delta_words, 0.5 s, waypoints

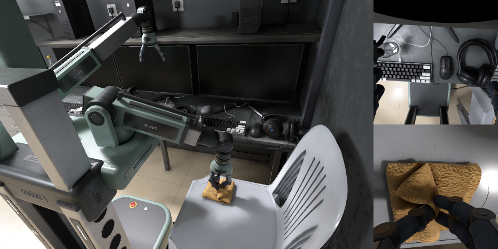R 76 732 633, -10 99 3, -95 -10 31, 0, tips 0 -9 146, 12 5 147, -12 6 146. L -233 321 1261, 0 100 0, 94 0 -34, 126, tips 0 75 145, 12 -74 147, -12 -74 147. Camera 1433, -5 54 84, 100 9 0

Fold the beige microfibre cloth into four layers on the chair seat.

R left 3 away 1 open 30t500484500i500519500m500518500 L right 0
